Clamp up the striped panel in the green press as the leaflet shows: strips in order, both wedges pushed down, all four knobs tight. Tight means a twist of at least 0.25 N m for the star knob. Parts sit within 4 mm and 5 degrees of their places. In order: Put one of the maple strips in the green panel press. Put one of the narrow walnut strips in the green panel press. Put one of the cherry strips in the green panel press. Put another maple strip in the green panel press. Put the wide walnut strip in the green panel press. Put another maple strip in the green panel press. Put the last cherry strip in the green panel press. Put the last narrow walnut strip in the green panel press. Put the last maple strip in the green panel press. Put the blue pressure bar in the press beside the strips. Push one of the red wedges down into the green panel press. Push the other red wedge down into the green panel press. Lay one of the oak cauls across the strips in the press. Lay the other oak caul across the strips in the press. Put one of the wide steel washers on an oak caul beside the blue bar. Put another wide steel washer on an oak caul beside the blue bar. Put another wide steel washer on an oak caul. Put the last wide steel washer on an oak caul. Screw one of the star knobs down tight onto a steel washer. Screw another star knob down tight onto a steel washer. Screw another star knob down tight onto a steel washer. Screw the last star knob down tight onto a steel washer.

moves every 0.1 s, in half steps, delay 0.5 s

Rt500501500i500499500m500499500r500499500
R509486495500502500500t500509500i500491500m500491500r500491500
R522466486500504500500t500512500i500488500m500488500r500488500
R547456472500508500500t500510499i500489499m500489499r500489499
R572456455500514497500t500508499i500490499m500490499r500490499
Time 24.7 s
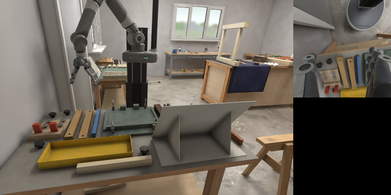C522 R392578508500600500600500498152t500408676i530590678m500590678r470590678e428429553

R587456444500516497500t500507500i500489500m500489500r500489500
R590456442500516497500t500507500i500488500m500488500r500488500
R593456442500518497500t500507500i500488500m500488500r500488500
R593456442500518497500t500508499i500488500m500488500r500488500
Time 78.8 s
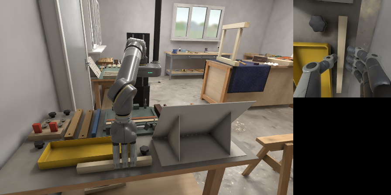C522 R483617366501600495519495402026t500474676i530523678m500523678r470523678e487517463

Rt500505500i500494500m500496500r500495500
Rt500501500
Ri500494500m500495500r500495500
Rt500501500i500499499m500499500r500499500
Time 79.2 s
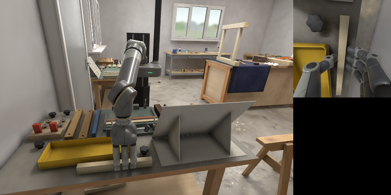C522 R483618366501600495519495402026t500474676i530523678m500523678r470523678e487518463

Rt500511497i500495498m500497499r500496499
Rt500521492i500490496m500492497r500491497
Rt500527488i500486495m500488495r500487495
Rt500524489r500488495
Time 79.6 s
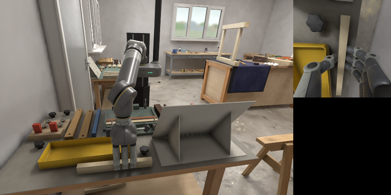C522 R483618365501600495519495402021t500475676i530519679m500519678r470519678e487518463

Rt500522490i500485495r500487495
Rm500488496r500488495
Rm500489496
Rt500521491i500486495
Rr500488496
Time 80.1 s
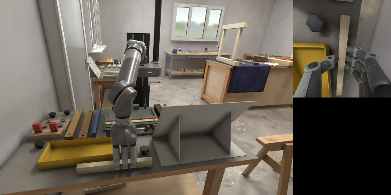C522 R483618366501600495519495402016t500479675i530519678m500519677r470518678e487518463

R500486500t500524489i500485494m500488495r500487495
R500460500i500484494m500487495r500486495
R501432501
R500412503
R495414515
R492434539
R490454557
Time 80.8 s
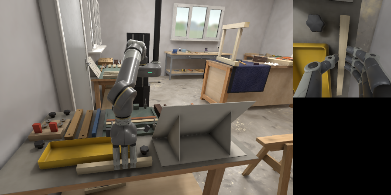C522 R483616365501600495519495402016t500479675i530519678m500519677r470518678e487515463

R487474573
R487488581
R492482587
R502464589
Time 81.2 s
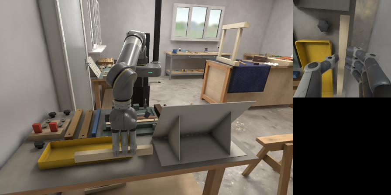C522 R482597369501600495519495402016t500479675i530519678m500518677r470518678e487498467

R518438575501498501500
R532418551
R541408531503498500500
R544408520
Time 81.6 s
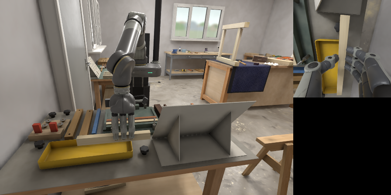C522 R479593387501600494519494402016t500479675i530519678m500518677r470518678e487476477

R542414514503498500500
R536426511
R522454507
R507482502
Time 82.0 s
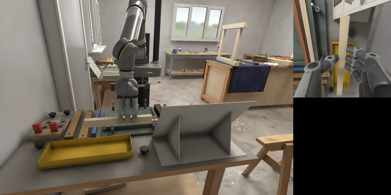C522 R485576400501600494520494402016t500479675i530519678m500518677r470518678e490460491

hold
hold
hold
B495500500
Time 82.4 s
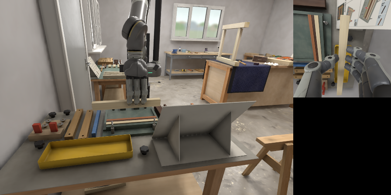C522 R493562403501600494521494402016t500479675i530519678m500518677r470518678e493454498

B484500500
B470500500
B458500500
B449500500
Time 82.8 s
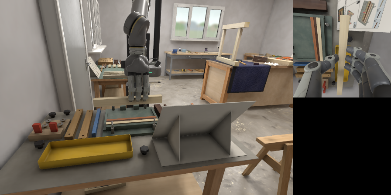C522 R493561403501600495521495402016t500479675i530519678m500518677r470518678e493454497

B443500500
B440500500
B441500500
B444500500
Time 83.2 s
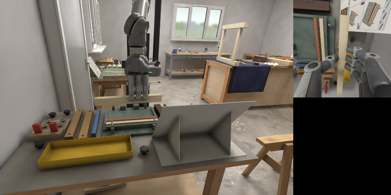C522 R492561415501600495521495402016t500479675i530519678m500518677r470518678e492454509

B451500500
B460500500
B472500500
B485500500
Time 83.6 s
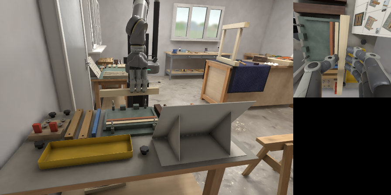C522 R491561438501600495521495402016t500479675i530519678m500518677r470518678e491454536

hold
hold
hold
hold
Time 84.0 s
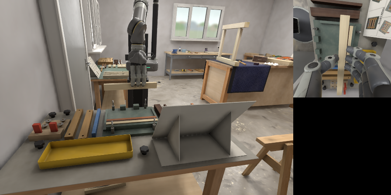C522 R490560458501600495521495402016t500479675i530519678m500518677r470518678e489454554

hold
hold
hold
R500504500e500506500
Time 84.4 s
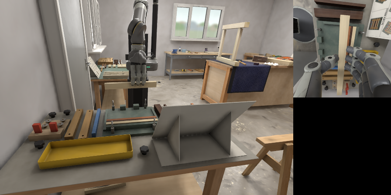C522 R489561460501600495521495402016t500479675i530519678m500518677r470518678e489454555

R500516500e500518500
R500528500e500530500
R500538500e500538500
R500546500e501542499
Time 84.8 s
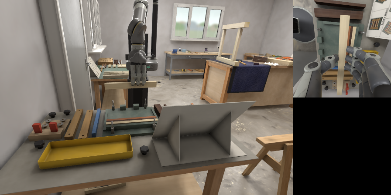C522 R489561460501600495521495402016t500479675i530519678m500518677r470518678e489454555

R500550500e501542499
R500544500e500540500
R500538503e501538501
R500536503e501538501
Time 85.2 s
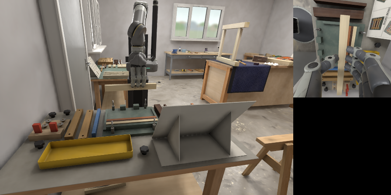C522 R489566460501600495521495402016t500479675i530519678m500518677r470518678e489460555

R500538500e500540500
R500538500e500540500
R500538500r500485494e500540500
R500536500e500538500
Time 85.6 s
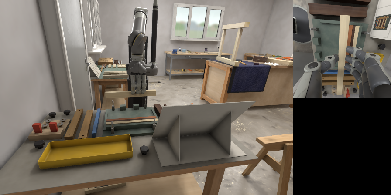C522 R489577460501600495521495402016t500479675i530519678m500518677r470518678e489469554

R500536500e500538500
R500538500e501538501
R499538501e501538501
R500536503e501538501
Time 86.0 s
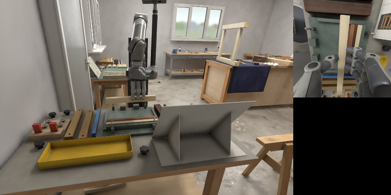C522 R489585460501600495521495402016t500479675i530519678m500518677r470518678e489478554

R500536500e499538501
R500534500e499538501
R500526500e501536504
R500512500e501522504
